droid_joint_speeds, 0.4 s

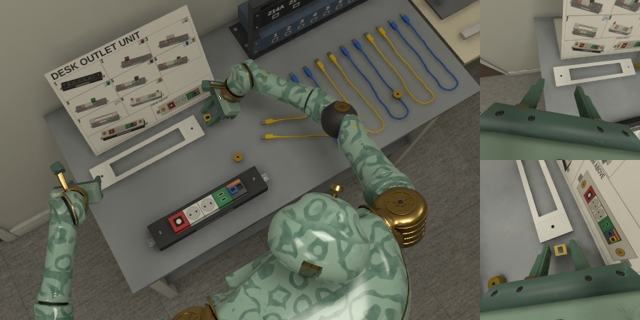R joints 75 17 -76 48 -97 69 -82, 635 -64 31, 9 59 -80, 99 -15 0, 37. L joints 58 62 -47 106 -138 78 -5, 577 325 162, 54 -19 -82, -34 -94 -1, 59. Torso joints 288. Base. Camera 34 164 1430, 29 -16 -94, -50 -86 -1

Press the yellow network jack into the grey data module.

[0.00, -0.01, 0.00, -0.03, 0.01, 0.00, -0.02, 0.93, 0.00, 0.00, 0.00, 0.00, 0.00, 0.00, 0.00, 0.46, 0.000, 0.000, 0.000, 0.000]
